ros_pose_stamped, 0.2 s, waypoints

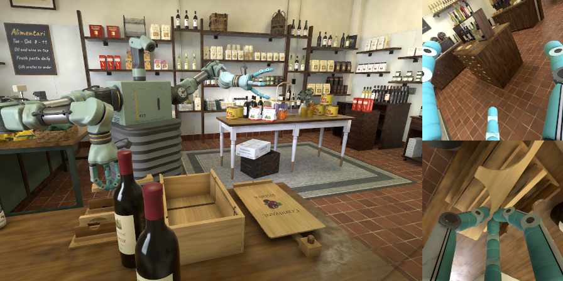R 423 -341 949, -2 4 -100, 94 -34 -3, 4, tips 0 -13 146, 7 5 145, -6 5 145. L 473 479 1258, 95 31 -7, 31 -95 1, 142, tips 0 82 147, 71 -41 147, -71 -41 147. Base. Camera 1124 -564 1282, -69 67 -27, 70 72 0
right_pose: {position: {x: 0.4231, y: -0.3409, z: 0.9494}, orientation: {x: -0.819, y: -0.574, z: -0.005, w: 0.022}}
right_gripper: {position: 0.0037}
right_thumb: {thumb_x: 0.0000, thumb_y: -0.0129, thumb_z: 0.1465}
right_index: {index_x: 0.0070, index_y: 0.0049, index_z: 0.1446}
right_middle: {middle_x: -0.0065, middle_y: 0.0048, middle_z: 0.1451}
left_pose: {position: {x: 0.4732, y: 0.4789, z: 1.2579}, orientation: {x: -0.723, y: -0.117, z: -0.673, w: 0.102}}
left_gripper: {position: 0.1421}
left_thumb: {thumb_x: 0.0000, thumb_y: 0.0820, thumb_z: 0.1466}
left_index: {index_x: 0.0711, index_y: -0.0410, index_z: 0.1465}
left_middle: {middle_x: -0.0711, middle_y: -0.0410, middle_z: 0.1465}
base: {forward: 0.0000, left: 0.0000, turn_left: 0.000}

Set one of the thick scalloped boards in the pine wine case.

right_pose: {position: {x: 0.4277, y: -0.3322, z: 0.9884}, orientation: {x: -0.860, y: -0.501, z: -0.022, w: 0.096}}
right_gripper: {position: 0.0000}
right_thumb: {thumb_x: 0.0000, thumb_y: 0.0021, thumb_z: 0.1385}
right_index: {index_x: 0.0039, index_y: -0.0051, index_z: 0.1406}
right_middle: {middle_x: -0.0023, middle_y: -0.0072, middle_z: 0.1399}
left_pose: {position: {x: 0.4728, y: 0.4787, z: 1.2582}, orientation: {x: -0.722, y: -0.117, z: -0.674, w: 0.102}}
base: {forward: 0.0001, left: -0.0001, turn_left: 0.001}
